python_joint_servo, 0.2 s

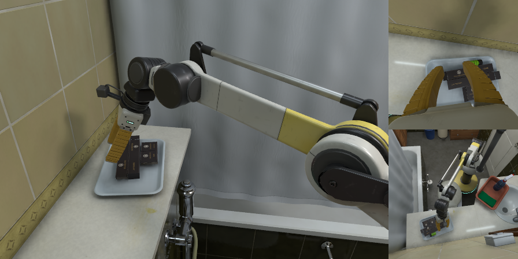R joints -56 70 85 14 66 -55, 482 784 90, 4 47 -88, 94 27 19, 50. Torso joints 13. Camera -160 474 540, 86 11 -49, 14 -99 1
arm.servo_j([-0.984, 1.226, 1.476, 0.247, 1.146, -0.968])
arm.gripper.move(0.050)
torso.move(0.013)

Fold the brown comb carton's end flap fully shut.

arm.servo_j([-0.986, 1.215, 1.513, 0.238, 1.150, -0.965])
